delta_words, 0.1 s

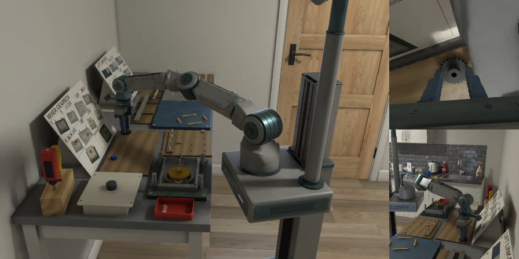R -327 808 1682, 0 100 0, 29 0 96, 36. Base. Camera 842, 0 44 90, 100 -1 0

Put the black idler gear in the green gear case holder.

R down 3 tipaway 0 B500500500
